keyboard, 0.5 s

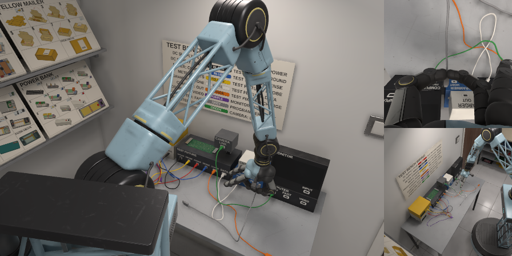R 281 855 917, 3 99 15, -88 -5 47, 0, tips 0 -13 158, 30 119 162, 0 6 161, -30 125 156. Base. Camera 975, 1 52 86, 100 -2 0

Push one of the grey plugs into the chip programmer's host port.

> a3 f59 w54 k1 q3 j1
